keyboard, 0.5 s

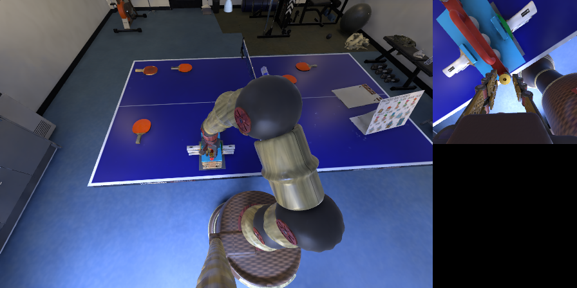R -28 809 388, 0 100 1, 88 1 -48, 36. Base. Head -3 60. Camera 1038, 0 87 49, 100 0 0

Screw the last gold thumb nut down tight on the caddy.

> q58
